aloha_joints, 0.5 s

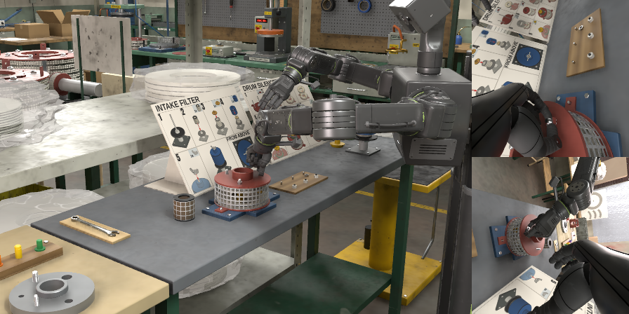R joints 95 59 -79 125 82 -57 -21, 491 -125 232, 53 -8 -84, 16 99 0, 72, tips 13 -3 104, 18 82 105, 4 81 105, -11 82 102, -23 82 89. L joints 98 41 -107 107 91 -40 -16, 508 60 84, 17 6 -98, -21 98 3, 1, tips 14 -30 90, 15 -52 91, 6 -37 55, -8 -34 49, -18 -34 44. Torso joints 643. Base. Camera 387 1690 614, 11 -95 -28, -99 -12 1
[1.711, 0.716, -1.874, 1.869, 1.590, -0.695, -0.281, 0.02, 0.014, -0.030, 0.090, 0.015, -0.052, 0.091, 0.006, -0.037, 0.055, -0.008, -0.034, 0.049, -0.018, -0.034, 0.044, 1.665, 1.027, -1.378, 2.173, 1.435, -0.995, -0.373, 0.90, 0.013, -0.003, 0.104, 0.018, 0.082, 0.105, 0.004, 0.081, 0.105, -0.011, 0.082, 0.102, -0.023, 0.082, 0.089, 0.643, 0.000, 0.000, 0.000]

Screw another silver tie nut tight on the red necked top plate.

[1.655, 0.714, -1.806, 1.784, 1.844, -0.745, -0.709, 0.00, 0.015, -0.033, 0.088, 0.015, -0.050, 0.090, 0.006, -0.038, 0.052, -0.009, -0.036, 0.046, -0.018, -0.035, 0.043, 1.665, 1.028, -1.377, 2.174, 1.435, -0.995, -0.373, 0.90, 0.013, -0.004, 0.104, 0.018, 0.082, 0.104, 0.004, 0.082, 0.105, -0.010, 0.081, 0.102, -0.023, 0.082, 0.089, 0.643, 0.000, 0.000, 0.001]
